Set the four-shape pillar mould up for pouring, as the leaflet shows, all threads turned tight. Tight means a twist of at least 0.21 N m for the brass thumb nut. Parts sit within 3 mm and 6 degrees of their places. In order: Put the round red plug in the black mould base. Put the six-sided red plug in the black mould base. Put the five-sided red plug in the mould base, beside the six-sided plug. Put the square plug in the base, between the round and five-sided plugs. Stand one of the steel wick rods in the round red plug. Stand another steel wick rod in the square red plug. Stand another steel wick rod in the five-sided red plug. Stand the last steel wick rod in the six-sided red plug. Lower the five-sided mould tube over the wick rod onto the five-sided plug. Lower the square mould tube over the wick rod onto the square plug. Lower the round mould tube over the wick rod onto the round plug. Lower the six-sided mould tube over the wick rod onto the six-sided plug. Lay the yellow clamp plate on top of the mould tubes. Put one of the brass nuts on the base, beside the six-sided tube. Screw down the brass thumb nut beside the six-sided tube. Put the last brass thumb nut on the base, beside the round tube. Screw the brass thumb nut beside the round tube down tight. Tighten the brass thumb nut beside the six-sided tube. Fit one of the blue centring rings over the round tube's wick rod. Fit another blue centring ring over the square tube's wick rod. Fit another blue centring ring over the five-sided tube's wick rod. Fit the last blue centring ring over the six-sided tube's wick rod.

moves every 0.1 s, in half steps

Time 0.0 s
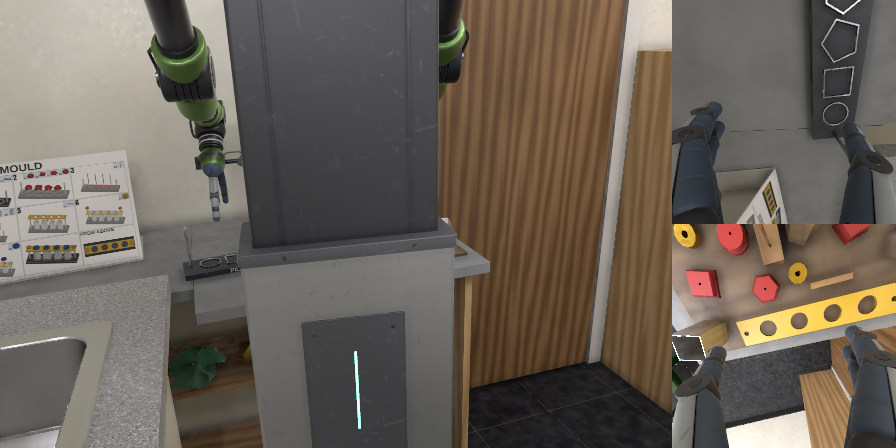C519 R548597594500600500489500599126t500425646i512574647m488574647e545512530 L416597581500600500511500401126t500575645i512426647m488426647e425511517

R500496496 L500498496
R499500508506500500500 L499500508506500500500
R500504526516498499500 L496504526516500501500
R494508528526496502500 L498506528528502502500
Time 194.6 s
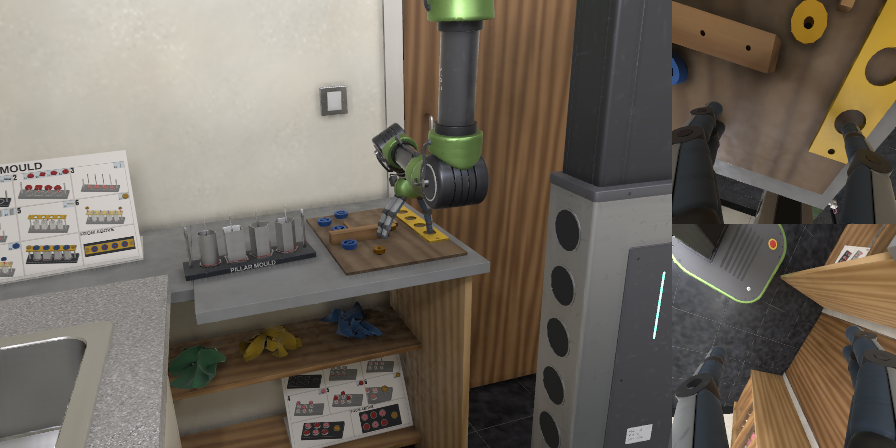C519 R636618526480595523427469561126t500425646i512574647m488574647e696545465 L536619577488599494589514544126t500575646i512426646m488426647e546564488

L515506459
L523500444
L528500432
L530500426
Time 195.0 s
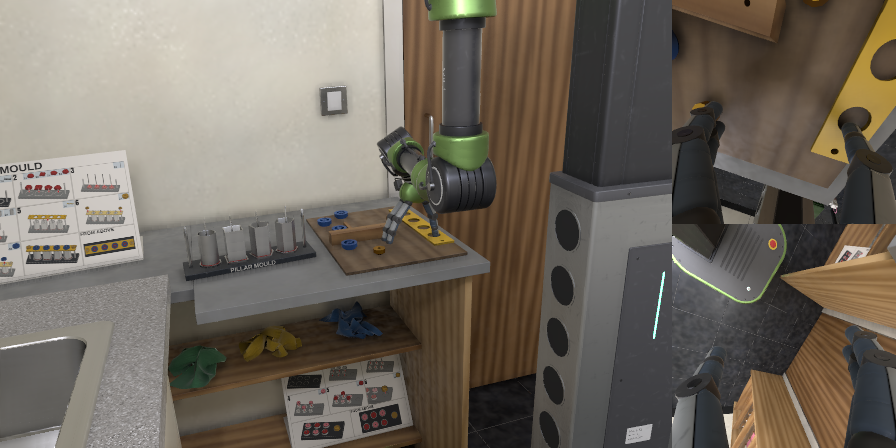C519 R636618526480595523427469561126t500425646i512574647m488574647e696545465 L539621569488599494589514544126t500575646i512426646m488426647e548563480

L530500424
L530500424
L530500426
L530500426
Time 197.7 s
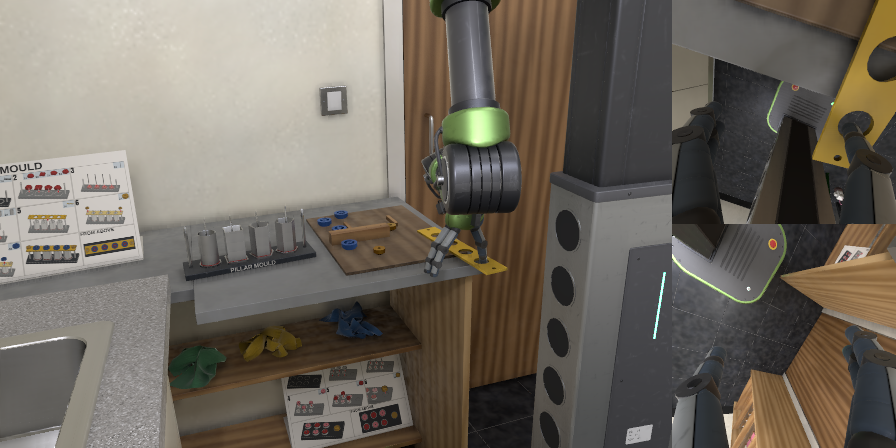C519 R636618526480595523427469561126t500425646i512574647m488574647e696545465 L557623525488599494589514544126t500575646i512426646m488426647e544549436

L495472510i500512500m500512500
L501458510t500489500i500511500m500511500
L515462533502504496500t500489500i500511500m500511500
L531478563503508490500t500489500i500512500m500511500
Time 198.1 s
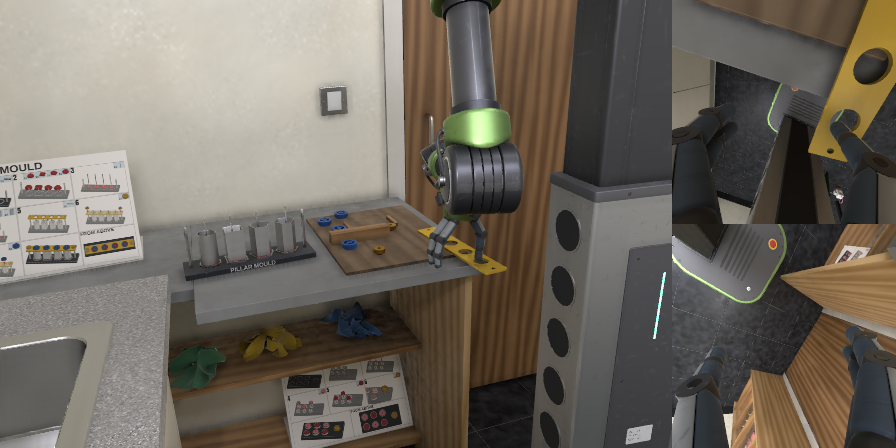C519 R636618526479595523427469561126t500425646i512574647m488574647e696545465 L557618526488599494589514544104t500561646i512441647m488440647e544550437

L545492590505512484500t500489500i500511500m500511500
L550498602508516481500t500490500i500510500m500511500
L546502594507514483500t500496500i500505500m500504500
L538502575505510486500t500496500i500504500m500504500
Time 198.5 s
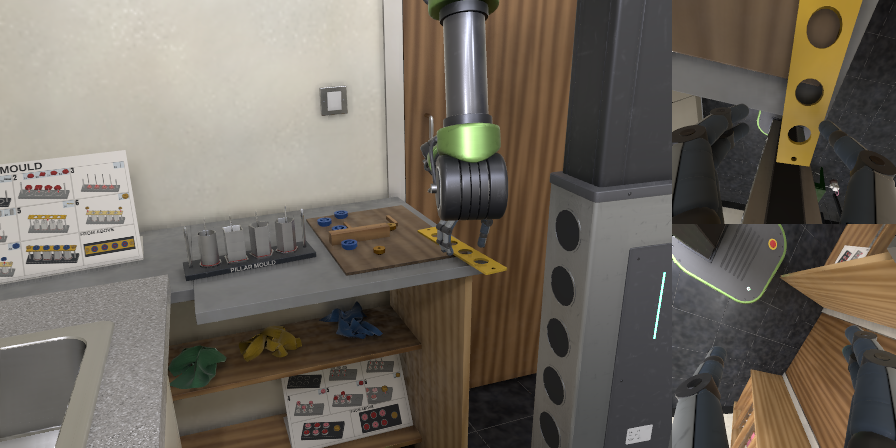C519 R636618526480595523427469561126t500425646i512574647m488574647e696545465 L565617542496600498593504537076t500548646i512455647m488454647e544557451

L522502546503506492500t500500499i500501500m500501500
L510500523t500496500i500503500m500503500
Lt500498500i500501500
Lt500497500i500503500
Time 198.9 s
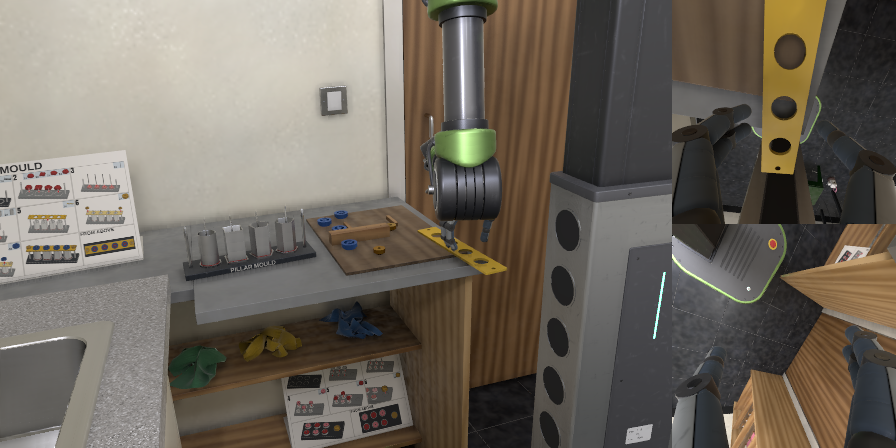C519 R636618526479595523427469561126t500425646i512574647m488574647e696545465 L568617548500600499594501535072t500545646i512457647m488456647e544559457

Lt500493499i500506499m500506499
Lt500499500i500500499m500501500
L498508498t500499500i500501500m500501500
L498524498502500500500t500499500i500500501m500501500
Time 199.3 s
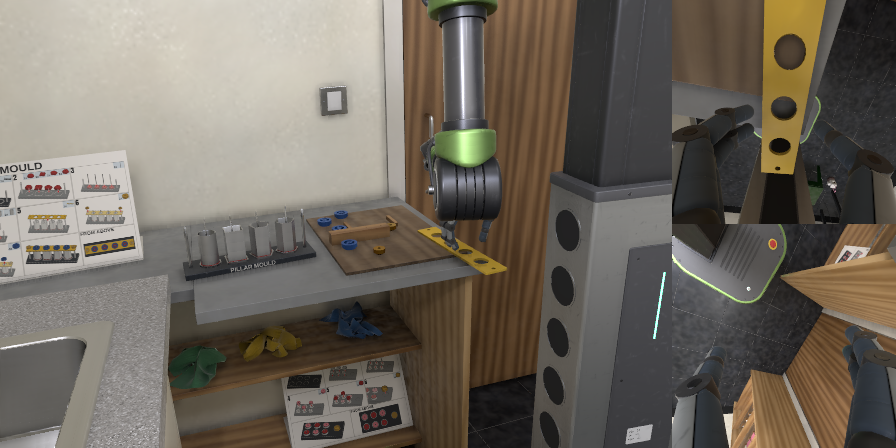C519 R636618526479595523427469561126t500425646i512574647m488574647e696545465 L568617548500600500594500535066t500542645i512459646m488459647e544559457

L496538498
L498542498
L498534500i500501500
hold
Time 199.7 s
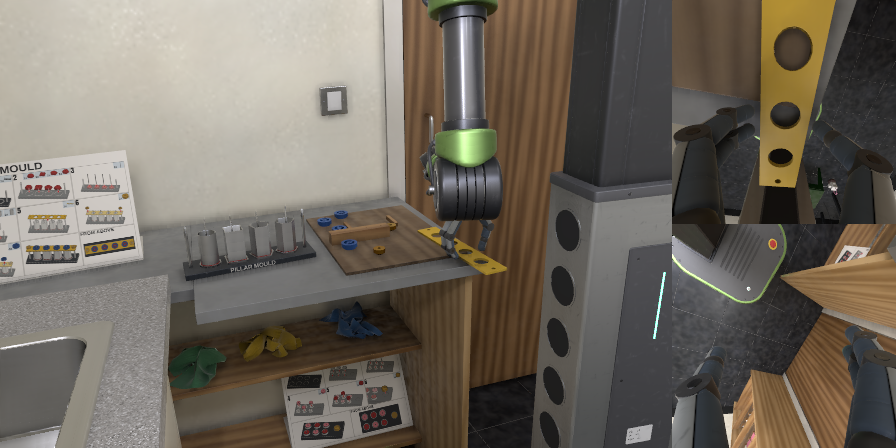C519 R636618526479595523427469561126t500425646i512574647m488574647e696545465 L568623548500600500594500535064t500540645i512460647m488460646e544559456

hold
L500502500
hold
hold
Lt500495500i500505500m500505500
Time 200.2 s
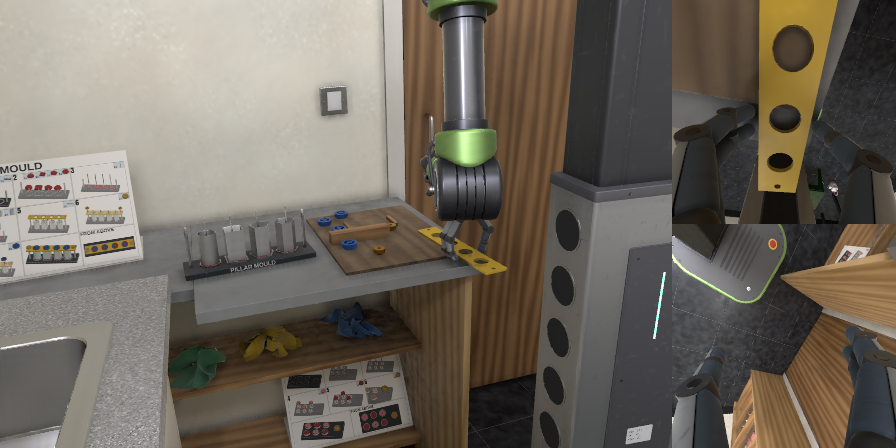C519 R636618526479595523427469561126t500425646i512574647m488574647e696545465 L568625548500600500594500535063t500540645i512460647m488460646e544559457

hold
Lt500495500i500505500m500505500
Lt500495500i500505500m500505500
Lt500501500i500505500m500505500
Lt500496500i500503500m500503500
